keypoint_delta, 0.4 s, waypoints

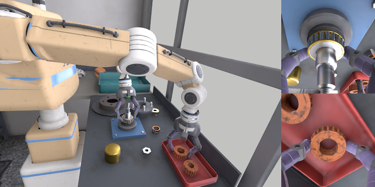R 188 406 430, 0 100 0, -90 0 45, 48, tips 0 -33 145, 0 32 146. L -30 366 580, 16 94 -31, 89 0 46, 47, tips 0 29 145, 0 -34 146. Base. Camera 427, 3 38 92, 100 -8 0

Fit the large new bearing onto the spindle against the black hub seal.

R500500499504500499496500503t500497500i500503500 L501503499502500501494499498t500504500i500497500 B500500500
